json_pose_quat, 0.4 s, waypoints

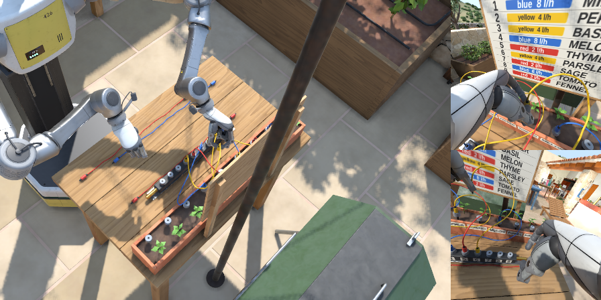R 595 27 199, 19 23 -95, 93 -37 9, 14, tips 16 29 123, 18 72 124, 7 47 80, -11 43 71. L 793 211 251, 37 -44 -82, -77 -64 -1, 0, tips 18 -40 122, 19 -64 124, 7 -49 67, -11 -47 60. Base. Camera 1230 -450 1708, -25 41 -88, 72 69 11
{"right": {"position": [0.595, 0.027, 0.199], "rotation": [0.043, -0.814, -0.561, -0.144], "gripper": 0.014, "thumb": [0.016, 0.029, 0.123], "index": [0.018, 0.072, 0.124], "middle": [0.007, 0.047, 0.080], "ring": [-0.011, 0.043, 0.071]}, "left": {"position": [0.793, 0.211, 0.251], "rotation": [0.124, 0.863, -0.408, 0.272], "gripper": 0.000, "thumb": [0.018, -0.040, 0.122], "index": [0.019, -0.064, 0.124], "middle": [0.007, -0.049, 0.067], "ring": [-0.011, -0.047, 0.060]}, "base": [0.000, 0.000, 0.000]}

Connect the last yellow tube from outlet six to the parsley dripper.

{"right": {"position": [0.566, -0.015, 0.209], "rotation": [-0.024, -0.795, -0.602, -0.076], "ring": [-0.010, 0.043, 0.070]}, "left": {"position": [0.798, 0.119, 0.251], "rotation": [0.121, 0.869, -0.394, 0.274], "thumb": [0.019, -0.054, 0.117], "index": [0.020, -0.053, 0.119], "middle": [0.007, -0.049, 0.068], "ring": [-0.011, -0.047, 0.059]}, "base": [0.000, -0.001, 0.000]}
